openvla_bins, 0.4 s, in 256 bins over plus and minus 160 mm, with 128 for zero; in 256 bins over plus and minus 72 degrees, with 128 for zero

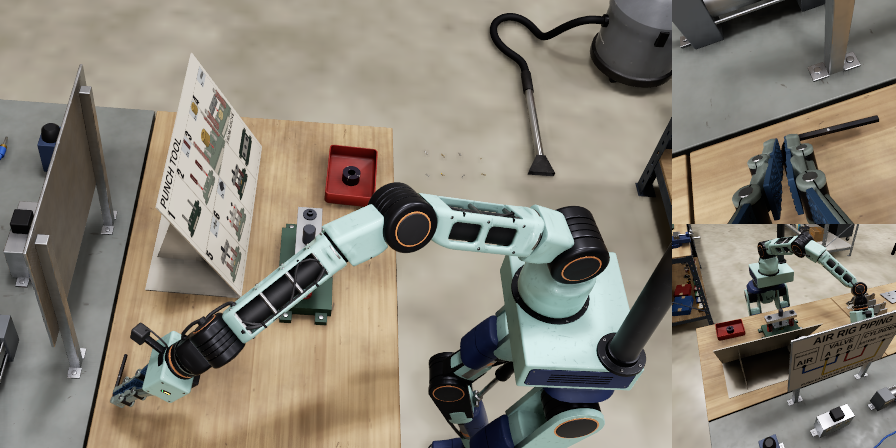R -376 302 1590, -68 42 60, 9 -77 64, 6. Base. Camera 2410, 8 -63 -77

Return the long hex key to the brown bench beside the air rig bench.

127 132 133 128 128 128 0 128 128 128
